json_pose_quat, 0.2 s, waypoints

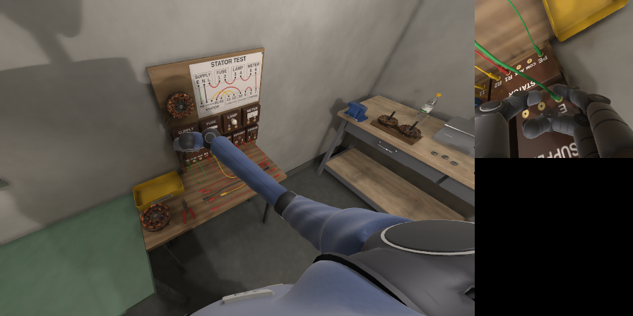R 911 8 279, 70 12 -70, 21 91 36, 1, tips 0 -33 170, 15 7 173, -15 -25 120. Base. Head -20 45. Camera 134 -31 930, 66 -23 -72, -34 -94 0
{"arm": {"position": [0.911, 0.008, 0.279], "rotation": [0.363, 0.168, 0.907, 0.134], "gripper": 0.001, "thumb": [0.000, -0.033, 0.170], "index": [0.015, 0.007, 0.173], "middle": [-0.015, -0.025, 0.120]}, "base": [0.000, 0.000, 0.000], "head": [-0.342, 0.792]}

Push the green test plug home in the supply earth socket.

{"arm": {"position": [0.859, -0.002, 0.303], "rotation": [0.383, 0.123, 0.904, 0.147], "gripper": 0.000, "thumb": [0.000, -0.032, 0.170], "index": [0.015, 0.007, 0.177]}, "base": [0.000, 0.000, -0.001], "head": [-0.333, 0.790]}
